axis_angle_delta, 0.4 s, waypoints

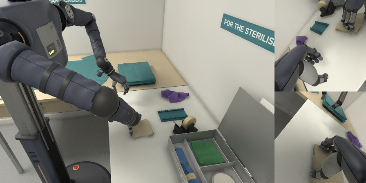R 408 72 871, 0 11 -99, -4 99 11, 69, tips 15 5 125, 21 89 125, 4 89 126, -13 90 122, -28 92 108. L 317 300 952, 1 0 -100, -99 15 -1, 41, tips 16 -19 124, 21 -75 125, 3 -75 125, -13 -76 121, -27 -78 109. Base. Camera 496 -663 1611, -6 83 -56, 100 6 -1

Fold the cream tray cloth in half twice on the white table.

right position: 0.1 -0.4 -0.1; rotation: 0.74 0.67 -0.03 0.7; gripper: 7.2; thumb: 0.1 -0.2 -0.1; index: 0.0 0.0 0.0; middle: 0.0 0.0 0.0; ring: 0.0 0.0 0.0; little: 0.0 0.0 0.0
left position: 0.0 0.0 0.0; gripper: 4.1; thumb: 0.0 0.1 0.0; index: 0.0 0.0 0.0; middle: 0.0 0.0 0.0; little: 0.0 0.0 0.0
base: 0.0 0.0 0.0
